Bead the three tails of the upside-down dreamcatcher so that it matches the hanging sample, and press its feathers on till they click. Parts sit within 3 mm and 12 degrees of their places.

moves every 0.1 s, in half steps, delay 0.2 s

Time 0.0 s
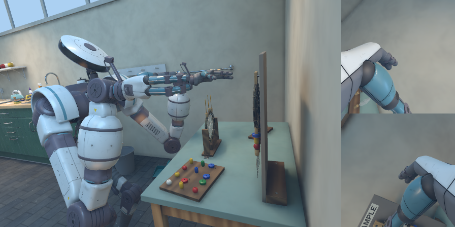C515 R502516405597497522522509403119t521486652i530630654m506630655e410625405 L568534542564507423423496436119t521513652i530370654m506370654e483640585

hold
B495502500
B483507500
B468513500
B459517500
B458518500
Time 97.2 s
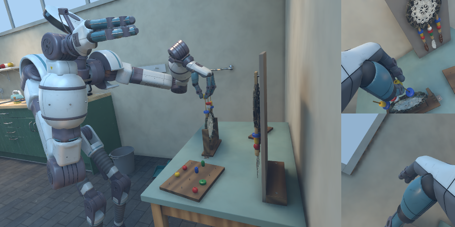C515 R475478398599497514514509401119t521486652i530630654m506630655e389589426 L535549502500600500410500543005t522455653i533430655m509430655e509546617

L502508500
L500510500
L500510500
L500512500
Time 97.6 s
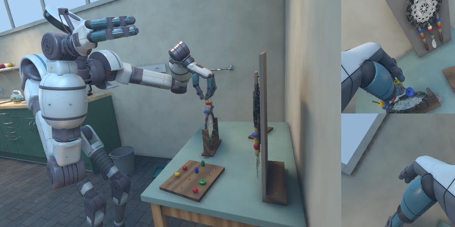C515 R475478398599497514514509401119t521486652i530630654m506630655e389589426 L535550502500600500410500543005t522455653i533430655m509430655e509547618

L500512500
L498512500
L498512500
L500512500
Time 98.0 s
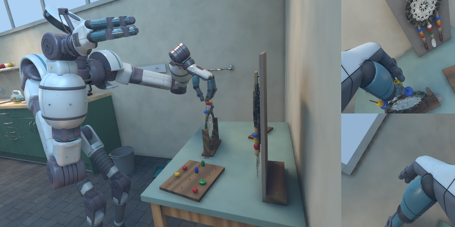C515 R475478398599497514514509401119t521486652i530630654m506630655e389589426 L535553502500600500410500543005t522455653i533430655m509430655e508548619

L500512500
L500512500
L500512500
L500512500
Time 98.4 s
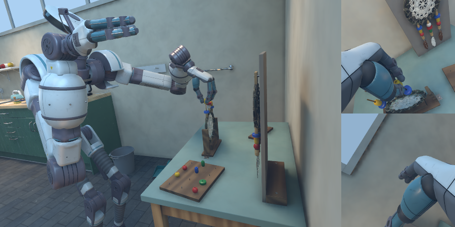C515 R475478398599497514514509401119t521486652i530630654m506630655e389589426 L535555502500600500410500543005t522455653i533430655m509430655e508549619

L500512500
L500510500
hold
hold
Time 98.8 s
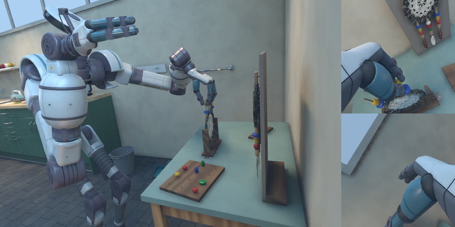C515 R475478398599497514514509401119t521486652i530630654m506630655e389589426 L535558502500600500410500543005t522455653i533430655m509430655e507550620

hold
L500510500
L500522500
L500530500
L500528500t499494499i500503499m500504498
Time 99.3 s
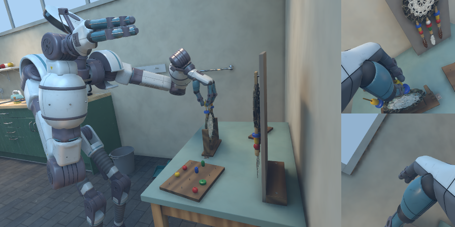C515 R475478398599497514514509401119t521486652i530630654m506630655e389589426 L535559502500600500410500543005t522455653i533430655m509430655e507550620

L500516500t500498500i500501500m500501500
Lt500501500i500499500m500499500
hold
L500502500i500499500m500499500
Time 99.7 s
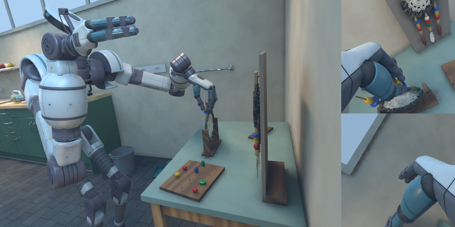C515 R475478398599497514514509401119t521486652i530630654m506630655e389589426 L535564502500600500410500543005t521455654i534430655m509430655e505552622

Lt500501500i500499500m500499500
Lt500503500i500496500m500497500
Lt500507500i500492500m500492500
Lt500508500i500492500m500491500
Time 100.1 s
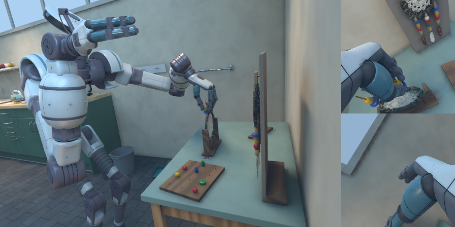C515 R475478398599497514514509401119t521486652i530630654m506630655e389589426 L535564502500600500410500543008t522457653i533428655m509428655e505552622

Lt500505500i500495500m500494500
Lm500498499
hold
hold
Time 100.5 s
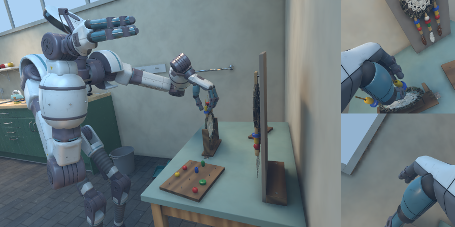C515 R475478398599497514514509401119t521486652i530630654m506630655e389589426 L535564502500600500410500543024t521464654i533420655m509419655e505552622

hold
L500484500e507486494
L500464500
L500434498
L494416493t500501500i500499500m500499500
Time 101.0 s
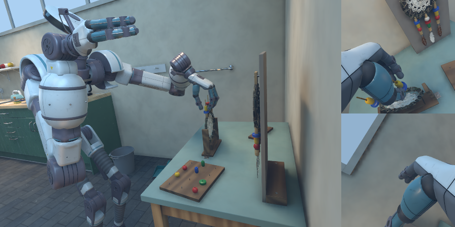C515 R475478398599497514514509401119t521486652i530630654m506630655e389589426 L535562502500600500410500543024t521464653i533420655m509419654e506552621

L477420473500504500500
L459448451502506501500i500499500
L452506440502510501500t500501500e512508441
L455558443500512500500
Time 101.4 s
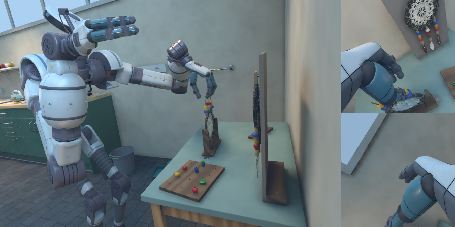C515 R475478398599497514514509401119t521486652i530630654m506630655e390589426 L532547499500600499410501544026t521465653i533419655m509419654e510547615

L456586449500512500500
L457588453500510500500
L459588451500510500500
L458588449498510500500
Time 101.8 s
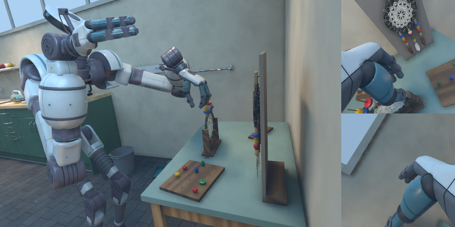C515 R475478398599497514514509401119t521486652i530630654m506630655e389589426 L521560486500600500415500552027t521465653i533419655m509418654e509554604

L456588449498510500500e482542478
L457588451500510500500e482540476
L459588451500510500500e479542474
L459588451498510500500e477544473
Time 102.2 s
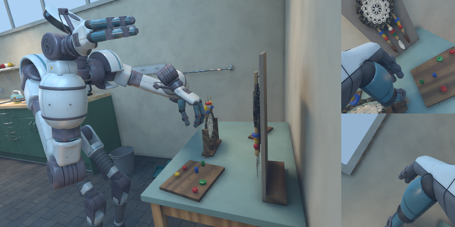C515 R475478398599497514514509401119t521486652i530630654m506630655e389589426 L513576476500600500418500557027t521465653i533419655m509418654e506561600

L459586451498508500500e477544473
L460580455498508500500e477540475
L470560464500508498500
L480540478
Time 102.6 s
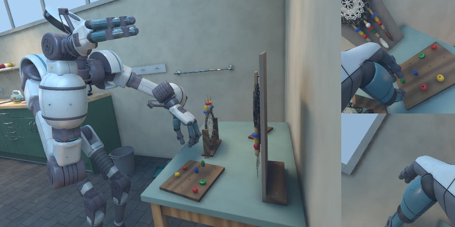C515 R475478398599497514514509401119t521486652i530630654m506630655e389589426 L505595466500600500422499562027t521465653i533419655m509418654e502570594

L491518490498502500500
hold
hold
L497512497
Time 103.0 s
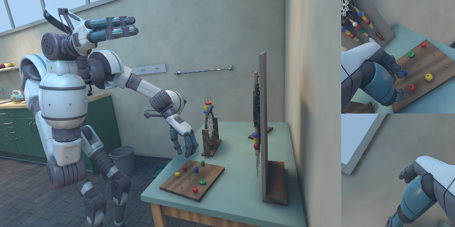C515 R475478398599497514514509401119t521486652i530630654m506630655e390589426 L501602462500600500424500565027t521465653i533419655m509418654e499575591

L494524491
L490540484
L487548483
L491548488
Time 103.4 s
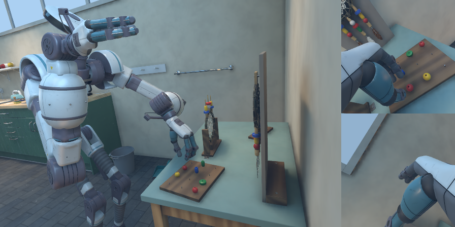C515 R475478398599497514514509401119t521486652i530630654m506630655e389589426 L500605461500600500424500565027t521465653i533419655m509418654e498576591

L496538493e492510500
L498530499
L500526500
L500516500
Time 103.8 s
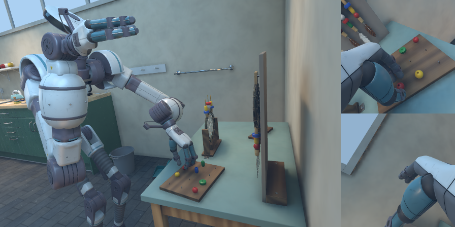C515 R475478398599497514514509401119t521486652i530630654m506630655e390589426 L498614458500600500424500565027t521465653i533419655m509418654e495580589

hold
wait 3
L502502501
L503506503
L503506503
